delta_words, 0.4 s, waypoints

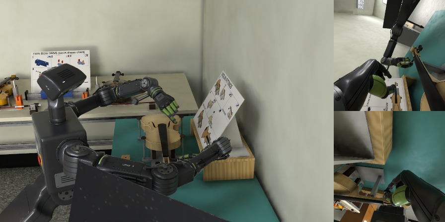R 44 821 1454, -84 7 54, 3 100 -10, 0, tips 16 38 124, 17 55 125, 7 45 62, -10 43 56, -22 41 51. L 19 700 1600, 57 78 -24, -10 36 93, 10, tips 15 -29 124, 15 -65 125, 6 -44 74, -10 -40 66, -21 -39 60. Base. Camera 931, -1 38 93, 100 2 0

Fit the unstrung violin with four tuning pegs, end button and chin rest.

R left 5 tipaway 0 open 1t501512496i501489496m500499501r500499501l501499501 L right 0 tipaway 0 open 1t500500500i500500500m500500500r500500499l500500500 B500500500
